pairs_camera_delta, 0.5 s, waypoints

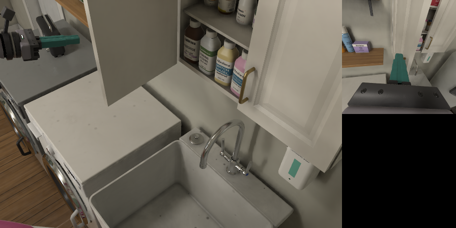R -257 -198 890, 87 -19 46, 47 64 -61, 0. Camera 1204, 0 -69 -72

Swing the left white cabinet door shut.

position x=+90 y=+14 z=-14 rotation rx=+0.2 ry=+0.1 rz=-0.3 grip=+1
